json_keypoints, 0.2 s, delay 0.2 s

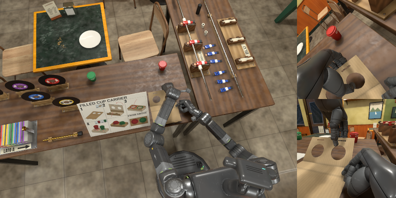R 530 29 11, 29 69 -66, 93 -5 36, 0, tips 21 44 80, 17 47 124, 6 43 75, -10 40 66, -22 39 60. L 614 73 79, -9 0 -100, -99 6 9, 45, tips 15 -17 124, 21 -78 125, 4 -76 125, -13 -77 122, -28 -79 109. Base. Camera 120 331 1357, 35 -7 -93, -19 -98 1
{"right": {"points": [495.8, -53.9, 90.5, 521.1, 29.9, 7.8, 539.7, 28.9, 14.9], "thumb": [20.6, 44.1, 80.2], "index": [17.3, 47.3, 124.3], "middle": [6.1, 43.5, 74.5], "ring": [-10.1, 40.4, 65.9], "little": [-22.4, 38.6, 59.9]}, "left": {"points": [624.7, 72.8, 198.2, 581.7, 75.3, 81.6, 646.4, 71.5, 75.8], "thumb": [15.0, -17.0, 124.1], "index": [20.8, -77.7, 125.4], "middle": [3.9, -76.5, 125.1], "ring": [-12.6, -77.1, 121.9], "little": [-28.0, -78.6, 109.5]}, "base": [0.0, 0.0, 0.000]}

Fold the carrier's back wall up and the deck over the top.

{"right": {"points": [495.8, -53.1, 84.2, 520.1, 29.9, 0.4, 538.8, 29.1, 7.4], "thumb": [21.3, 44.5, 80.3], "index": [16.3, 50.4, 125.4], "middle": [6.1, 43.2, 74.7], "little": [-22.4, 38.6, 59.8]}, "left": {"points": [541.3, 69.7, 219.3, 527.7, 70.0, 96.0, 590.2, 66.0, 105.3], "thumb": [15.1, -17.1, 124.1], "index": [20.8, -74.9, 125.3], "middle": [4.0, -76.3, 124.9], "ring": [-12.5, -76.5, 121.8], "little": [-27.9, -78.5, 109.5]}, "base": [0.0, 0.2, 0.000]}
